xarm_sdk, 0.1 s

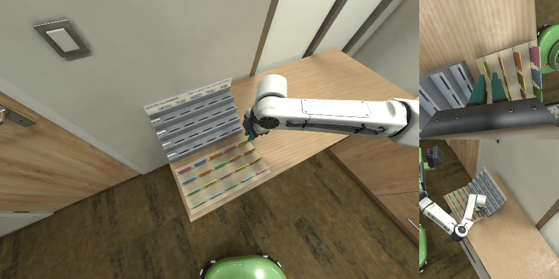R 775 4 99, -1 0 -100, -97 -25 1, 16. Base. Head -4 62. Camera 506 190 594, 47 -4 -88, -8 -100 0
arm.set_servo_cartesian([775.1, 4.1, 99.4, 179.5, -0.1, -75.8])
arm.set_gripper_position(141)
base.move(0.0, 0.0, 0.0)
head.move(-4.3, 61.9)

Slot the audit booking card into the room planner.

arm.set_servo_cartesian([780.1, 12.9, 71.6, 180.0, 0.2, -68.9])
base.move(0.3, -0.1, 0.0)
head.move(-4.4, 61.9)
